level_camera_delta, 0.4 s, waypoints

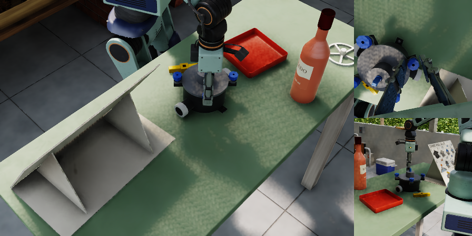R 84 886 836, 1 100 -1, -6 -1 -100, 36. Camera 992, 0 77 64, 100 0 0

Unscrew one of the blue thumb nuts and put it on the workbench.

R499500500500596500500
